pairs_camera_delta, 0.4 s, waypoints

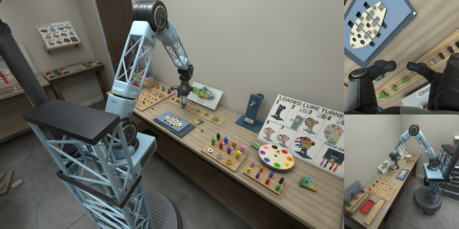R 85 -73 1254, -2 82 56, 0 -56 83, 24, tips 0 -25 158, 30 122 159, 0 22 160, -30 124 157. Base. Camera 773, -4 -81 -59

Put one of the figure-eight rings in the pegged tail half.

position x=+84 y=-49 z=+39 rotation rx=+0.5 ry=-28.0 rz=-23.3 grip=+1 thumb thumb_x=+0 thumb_y=+0 thumb_z=+0 index index_x=+0 index_y=+4 index_z=-4 middle middle_x=+0 middle_y=+0 middle_z=+0 ring ring_x=+0 ring_y=-1 ring_z=+1 | base forward=+0 left=+0 turn_left=+0.0
